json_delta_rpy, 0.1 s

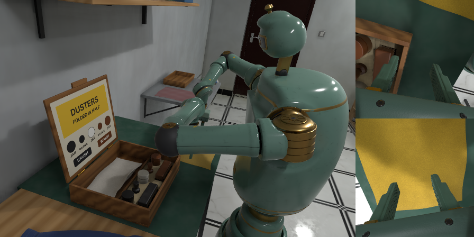R 342 -256 110, 6 2 -100, 99 -9 6, 51. L 362 -46 109, 6 1 -100, -99 10 -6, 51. Base. Camera 296 839 688, 11 -90 -43, -98 -17 10

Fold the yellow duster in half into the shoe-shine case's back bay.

{"right": {"position": {"x": -2.8, "y": -23.7, "z": -1.5}, "rotation": {"roll": 0.0, "pitch": 0.5, "yaw": -0.5}}, "left": {"position": {"x": -1.1, "y": -23.7, "z": -1.2}, "rotation": {"roll": 0.0, "pitch": 0.8, "yaw": -0.6}}}
